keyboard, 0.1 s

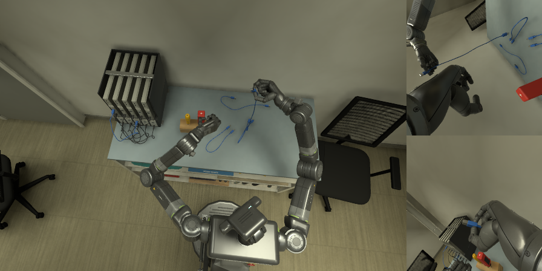R 215 811 515, -97 23 7, 4 -15 99, 1, tips 16 35 106, 18 56 108, 6 45 63, -10 43 56, -22 42 51. L 34 999 482, -2 37 93, -100 0 -2, 18, tips 17 -24 106, 17 -70 108, 6 -43 74, -10 -40 66, -21 -39 60. Base. Camera 1354, 1 93 36, 100 -1 0

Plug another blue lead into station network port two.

R> r15 w1 x1 L> d23 f10 s1
